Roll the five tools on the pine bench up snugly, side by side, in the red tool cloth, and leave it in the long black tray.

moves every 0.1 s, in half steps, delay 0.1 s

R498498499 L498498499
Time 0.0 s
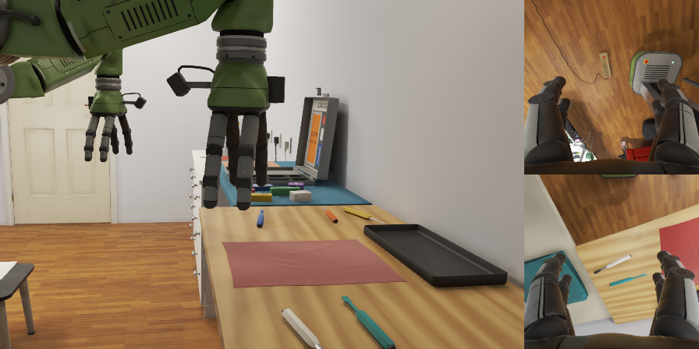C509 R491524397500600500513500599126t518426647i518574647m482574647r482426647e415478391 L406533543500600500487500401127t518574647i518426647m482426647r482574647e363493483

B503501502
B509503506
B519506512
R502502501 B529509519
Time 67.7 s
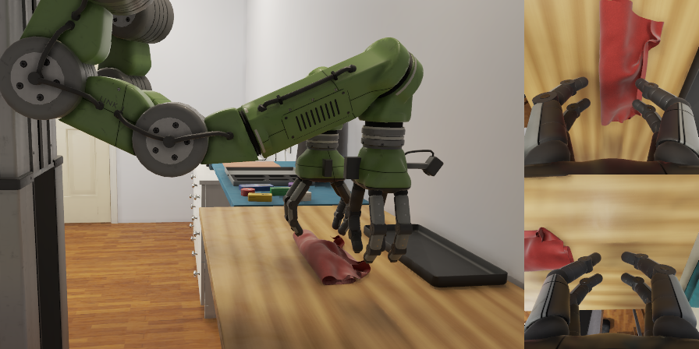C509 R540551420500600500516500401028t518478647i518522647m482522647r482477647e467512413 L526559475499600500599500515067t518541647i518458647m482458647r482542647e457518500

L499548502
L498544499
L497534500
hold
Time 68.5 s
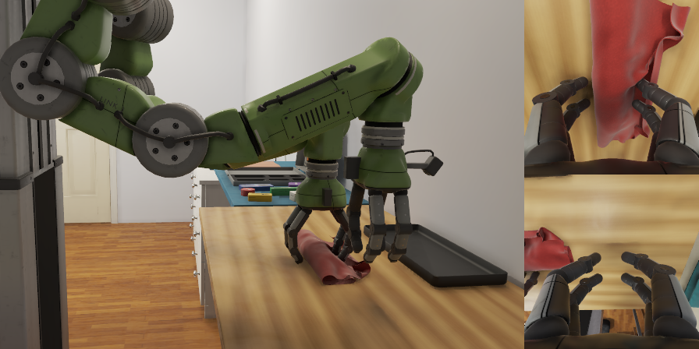C509 R540551420500600500516500401028t518478647i518522647m482522647r482477647e467512413 L526571475500600500599500515067t518541647i518458647m482458647r482541646e455524501

Lt500488500i500512500m500512500r500488500
Lt500488500i500512500m500512500r500488500
Lt500487500i500512500m500512500r500488500
Lt500487500i500513500m500512500r500488500
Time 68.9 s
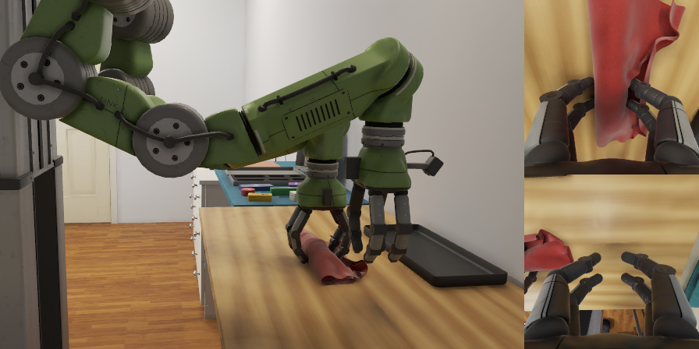C509 R540551420500600500516500401028t518478647i518522647m482522647r482477647e467512413 L526571475500600500599500516046t518529647i518468647m482469647r482530647e455524501

Lt500499499i500501499m500510500r500487500
Lt500493498i500508498m500507498r500494499
Lt500489496i500513496m500512496r500489496
L497504500500500500500
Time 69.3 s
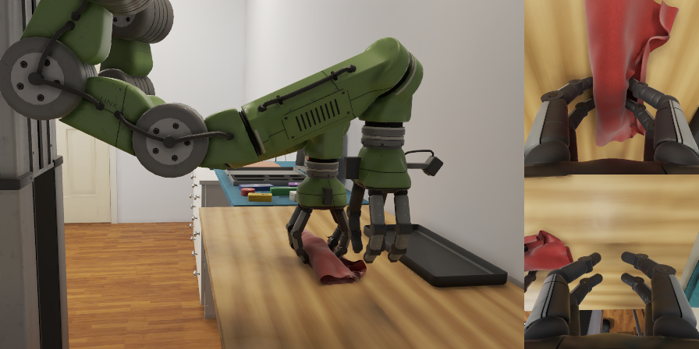C509 R540551420500600500516500401028t518478647i518522647m482522647r482477647e467512413 L526571475500600500599500516042t518526647i518469647m482471648r482527648e455524501

L497494500r500489497
L500476500
L504460501
L506450502
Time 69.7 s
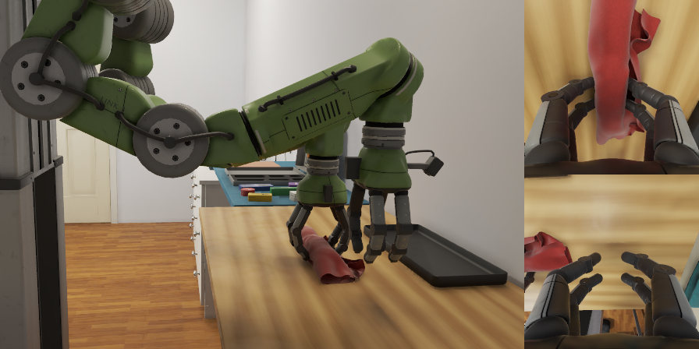C509 R540551420500600500516500401028t518478647i518522647m482522647r482477647e467512413 L527568475500600500599500515040t518526647i518470647m482471647r482526647e456523501

L503462503
L502480501
hold
hold
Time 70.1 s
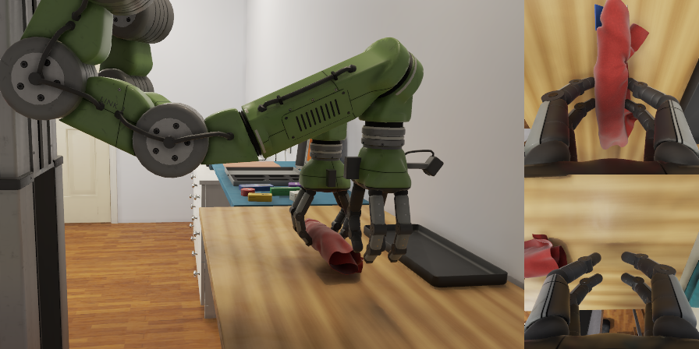C509 R540551420500600500516500401028t518478647i518522647m482522647r482477647e467512413 L528562475500600500599500515040t518526647i518471647m482470647r482526647e457520500

L497498500
L507490501t500496499
L527478504t500498500i500503500m500503500r500498500
L552464509501498498500t500498500i500503500r500498500
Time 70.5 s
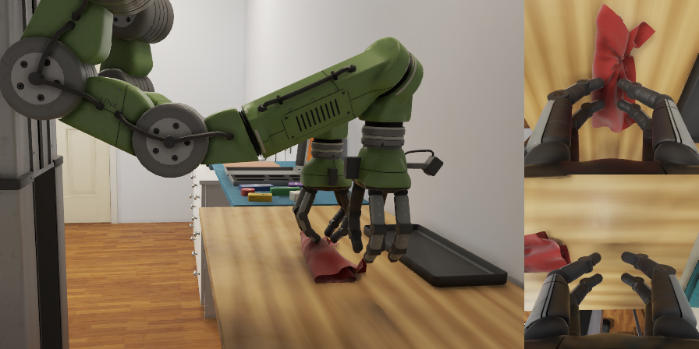C509 R540551420500600500516500401028t518478647i518522647m482522647r482477647e467512413 L529561475500600500599500515018t518515645i518482644m482482644r482516644e458519500

L571452511500496497500t500503502i500497502m500497502r500503502
L555462509t500499502i500501502m500502502r500499502
L522482505i500503502m500501502
Lt500496501i500503501m500503501r500496501
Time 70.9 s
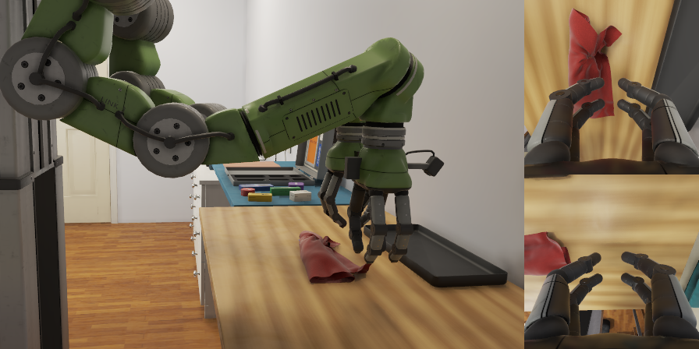C509 R540551420500600500516500401028t518478647i518522647m482522647r482477647e467512413 L541554477500600500598500517018t518515646i518482646m482483646r482517646e469513498

L496498502500500500500t500496500i500505500m500505500r500495500
L497498500t500498499i500502499m500503499r500498499
Lt500495498i500508497m500508497r500493497
L491500511t500499499i500504498m500503498r500497498
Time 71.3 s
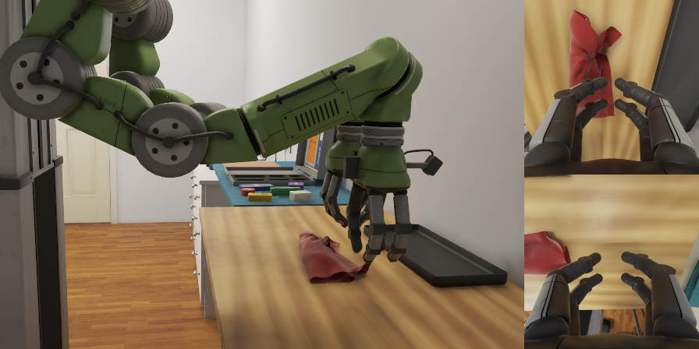C509 R540551420500600500516500401028t518478647i518522647m482522647r482477647e467512413 L540554477500600500599500517009t518511646i518487646m482487646r482512646e469513498

L479502532t500512501i500490501m500489501r500511501
L462504556t500528501i500473502m500473502r500527502
L448506576500502500500t500530501i500469502m500470502r500531502
L441508588m500478500r500522500
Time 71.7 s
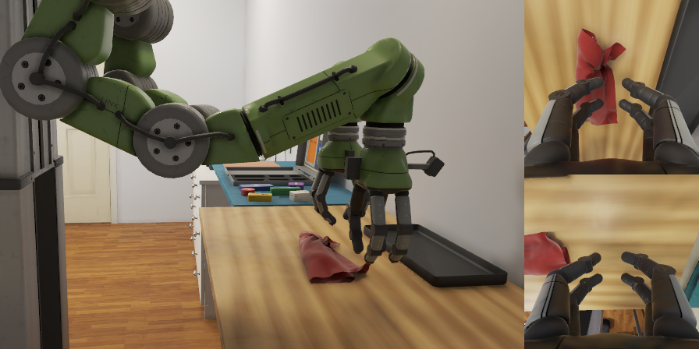C509 R540551420500600500516500401028t518478647i518522647m482522647r482477647e467512413 L536554485500600500599500517038t518528647i518475647m482474647r482525647e465514501

L438508592
L444508584502502501500
L456506567
L470504546
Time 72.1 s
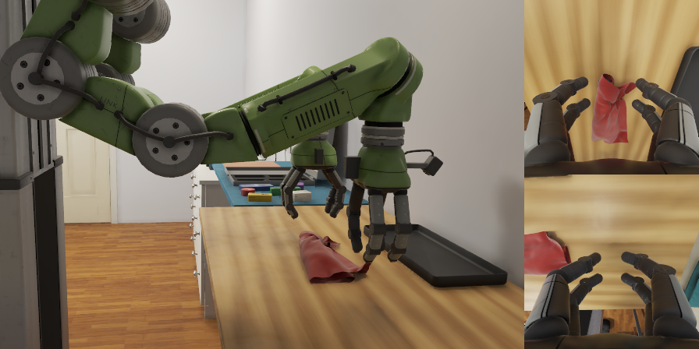C509 R540551420500600500516500401028t518478647i518522647m482522647r482477647e467512413 L524556502501600499599499516068t518542647i518458647m482458646r482541646e451516507

L485502521
hold
hold
L501500477t500503500i500497500m500497500r500503500
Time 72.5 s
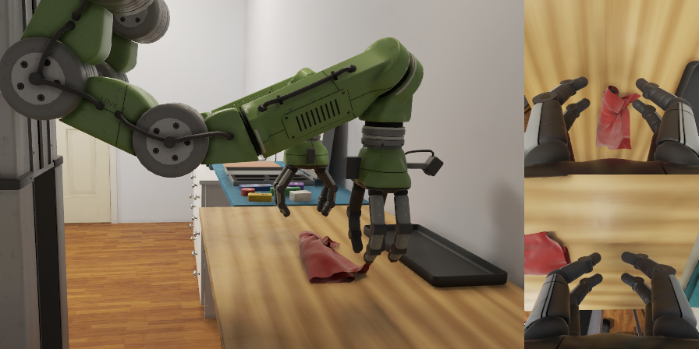C509 R540551420500600500516500401028t518478647i518522647m482522647r482477647e467512413 L522556506500600500599500516068t518542647i518458647m482458646r482542646e448516509

L504502451500502500500t500507500i500493500m500493500r500507500
L507504425
L508504411500504500500
L509506404
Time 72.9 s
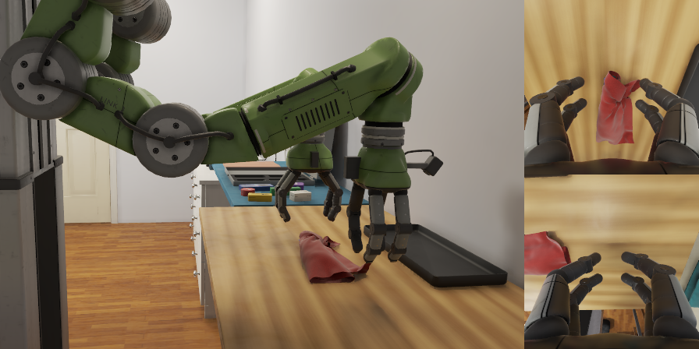C509 R540551420500600500516500401028t518478647i518522647m482522647r482477647e467512413 L523557495500600500599500515080t518548647i518452647m482452647r482547647e449517507

L509508407498504499500
L508518421
L504530439
L501540464
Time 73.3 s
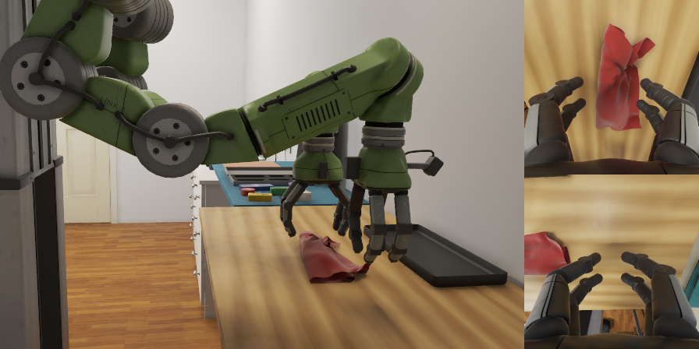C509 R540551420500600500516500401028t518478647i518522647m482522647r482477647e467512413 L525560477500600501599500512082t518549647i518451647m482451646r482548646e454518502

L499546486
L498544499
L499540502
L499522502
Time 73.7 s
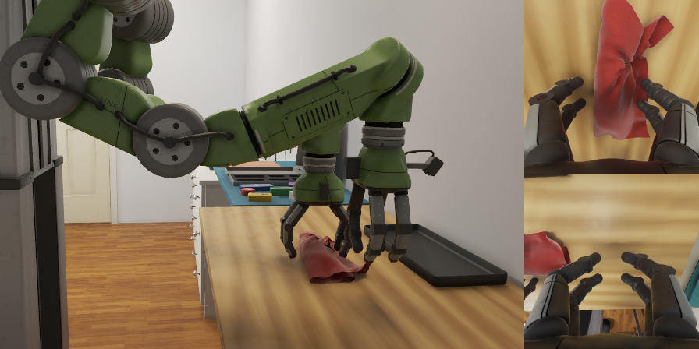C509 R540551420500600500516500401028t518478647i518522647m482522647r482477647e467512413 L525569474500600500599500512082t518549647i518451647m482451646r482548646e455523501

hold
L497502500
Lt500496500i500502500m500503500r500497500
Lt500491500i500508500m500509500r500491500
Lt500488500i500512500m500512500r500488500
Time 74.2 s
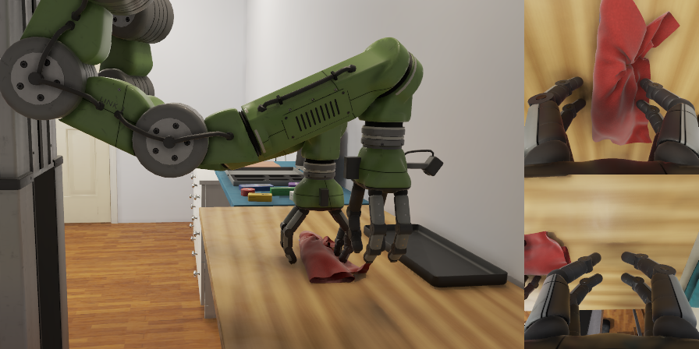C509 R540551420500600500516500401028t518478647i518522647m482522647r482477647e467512413 L525571474500600500599500512080t518547647i518451647m482452646r482548646e454524501

Lt500490500i500512500m500512500r500488500
Lt500490500i500512500m500512500r500488500
Lt500489500i500512500m500512500r500488500
Lt500488500i500512500m500512500r500488500
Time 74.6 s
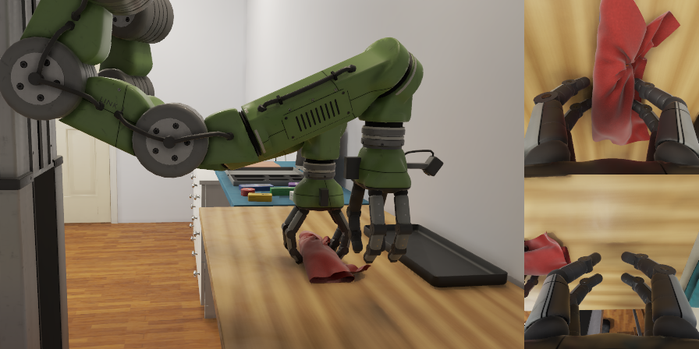C509 R540551420500600500516500401028t518478647i518522647m482522647r482477647e467512413 L525571474500600500599500512056t518534647i518463647m482466646r482534646e454524501

Lt500487500i500512500m500512500r500488500
Lt500487500i500512500m500512500r500488500
Lt500486500i500512500m500499500r500501500
Lt500493500i500513500m500495500
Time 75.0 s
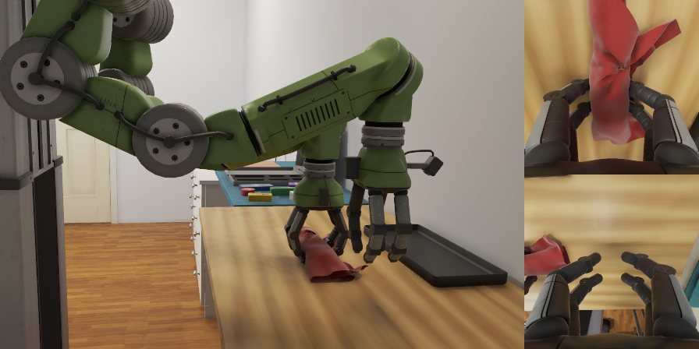C509 R540551420500600500516500401028t518478647i518522647m482522647r482477647e467512413 L525571474501600500599499512030t518520647i518474647m482476647r482522647e454524501

Lt500501499i500514499
Lt500497498i500504498m500506499r500494499
Lt500492497i500508496m500513497r500487497
Li500507497
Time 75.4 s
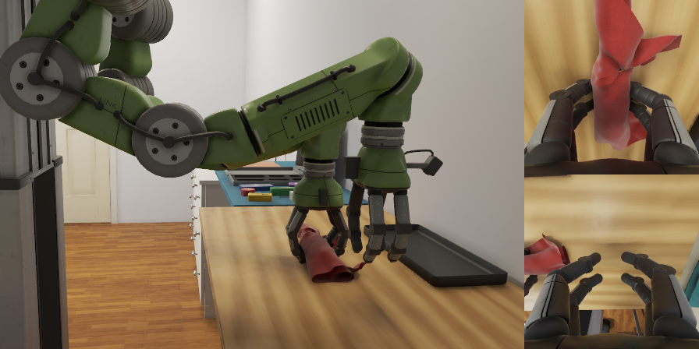C509 R540551420500600500516500401028t518478647i518522647m482522647r482477647e467512413 L525571474500600500599500512023t518517647i518478647m482473647r482525647e454524501

hold
hold
Lt500496499m500503500r500498500
hold
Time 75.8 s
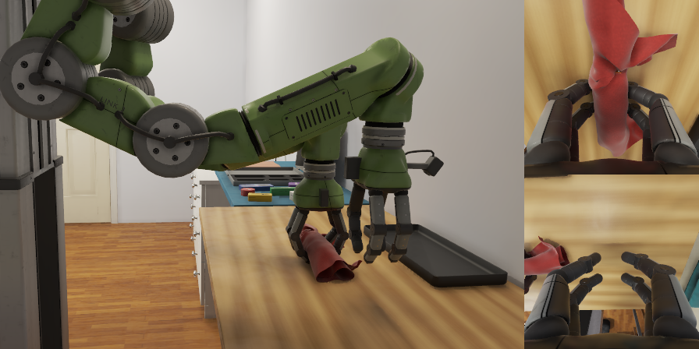C509 R540551420500600500516500401028t518478647i518522647m482522647r482477647e467512413 L525571474500600500599500512016t518511646i518480646m482481645r482516644e454524501

hold
Lt500495499r500498500
Li500507498m500503499
hold
L499492502m500504499r500497499
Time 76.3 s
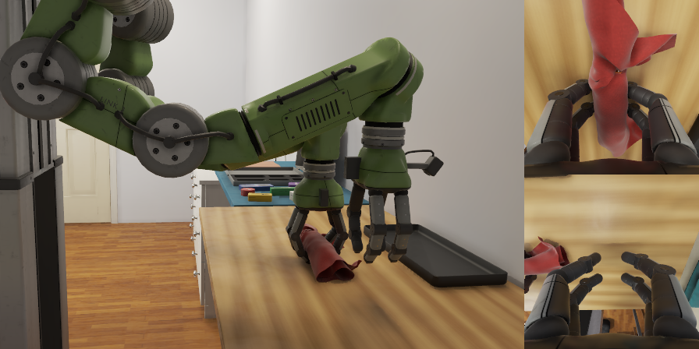C509 R540551420500600500516500401028t518478647i518522647m482522647r482477647e467512413 L525571474501600500599500512016t518511646i518480646m482482645r482516645e454524501

L500480503i500508498
L503468503t500495498
L504466501
L504466501
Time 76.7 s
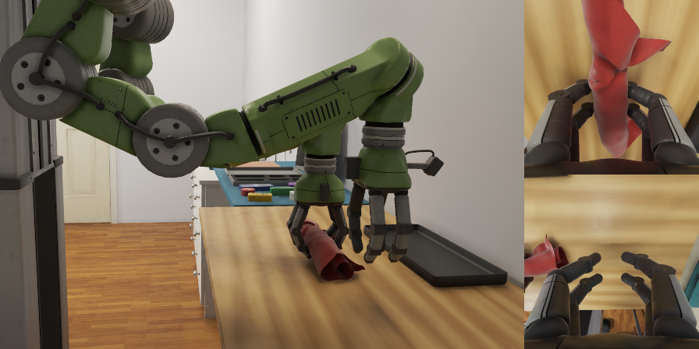C509 R540551420500600500516500401028t518478647i518522647m482522647r482477647e467512413 L526568474500600500599500512015t518511646i518480646m482482645r482515645e455523501

L504468501
L500478500
hold
hold
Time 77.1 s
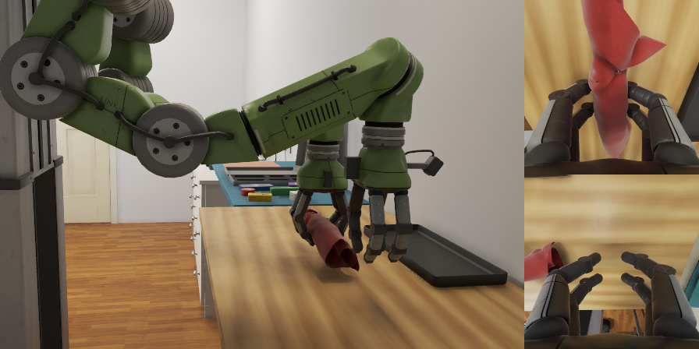C509 R540551420500600500516500401028t518478647i518522647m482522647r482477647e467512413 L527562474501600500599500512015t518511646i518480646m482482645r482515645e456520500

hold
hold
L520484504
L545468508500496500500
L570454513501494498500
